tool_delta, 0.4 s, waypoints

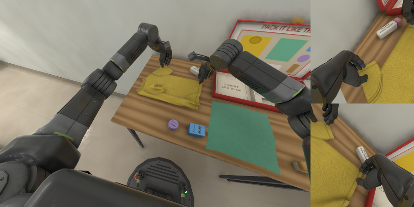R 230 404 421, -2 100 -4, 23 4 97, 19, tips 16 29 125, 21 64 125, 4 63 126, -13 64 122, -27 66 110. L 44 403 559, -1 100 -4, -73 -4 -68, 22, tips 15 -29 124, 21 -66 126, 4 -65 125, -13 -66 122, -28 -68 109. Base. Camera 455, -3 83 55, 100 4 0

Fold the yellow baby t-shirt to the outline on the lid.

R498520527494499500499t500499500i500500501m500501500r500500500l500501500 L492484528506498506499t500500501i500500500m500500500r500500500l500500500 B500500500
